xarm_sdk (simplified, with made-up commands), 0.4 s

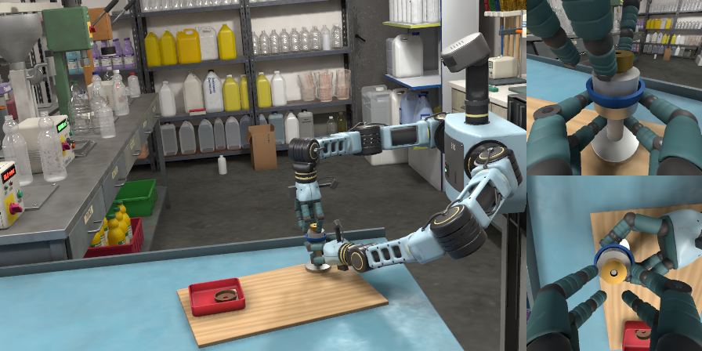R 538 62 144, 0 0 -100, -24 97 0, 38, tips 18 -27 131, 19 27 131, -19 18 129, -19 -18 129. L 520 62 74, 53 -83 -18, -84 -54 0, 45, tips 19 32 130, 19 -29 131, -19 -15 131, -19 19 130. Base. Camera 582 1732 771, 4 -96 -27, -100 -2 -8
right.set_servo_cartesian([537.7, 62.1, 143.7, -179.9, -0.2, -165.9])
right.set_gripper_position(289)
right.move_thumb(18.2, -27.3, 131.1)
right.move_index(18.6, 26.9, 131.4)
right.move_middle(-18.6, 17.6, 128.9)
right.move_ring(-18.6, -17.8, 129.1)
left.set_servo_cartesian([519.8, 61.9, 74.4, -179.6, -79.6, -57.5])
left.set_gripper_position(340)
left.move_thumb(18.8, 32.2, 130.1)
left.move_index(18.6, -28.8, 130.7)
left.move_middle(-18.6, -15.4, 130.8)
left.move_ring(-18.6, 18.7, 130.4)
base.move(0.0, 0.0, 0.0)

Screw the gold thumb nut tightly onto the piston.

right.set_servo_cartesian([524.9, 75.2, 143.4, -180.2, 0.0, -105.3])
right.set_gripper_position(269)
right.move_thumb(18.8, -26.3, 131.1)
right.move_index(18.6, 26.5, 130.7)
right.move_middle(-18.6, 25.4, 131.3)
right.move_ring(-18.6, -25.1, 131.0)
left.set_servo_cartesian([519.8, 61.8, 74.7, -179.8, -79.8, -57.2])
left.set_gripper_position(229)
left.move_thumb(18.8, 7.7, 123.3)
left.move_index(18.6, 10.3, 112.7)
left.move_middle(-18.6, 18.6, 109.8)
left.move_ring(-18.6, -16.3, 111.4)
base.move(-0.1, 0.0, 0.0)
